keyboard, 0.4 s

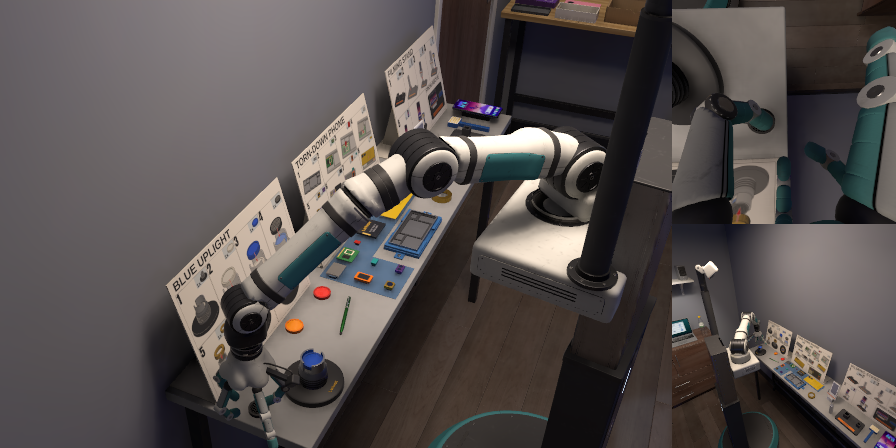R -174 1113 943, -3 100 -2, -99 -3 -16, 51, tips 0 -33 135, 112 -37 129, 20 27 135, -20 27 134, -112 -37 129. Base. Camera 1166, 0 58 81, 100 0 0

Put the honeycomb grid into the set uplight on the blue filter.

> d7 f11 w23 i1 l2
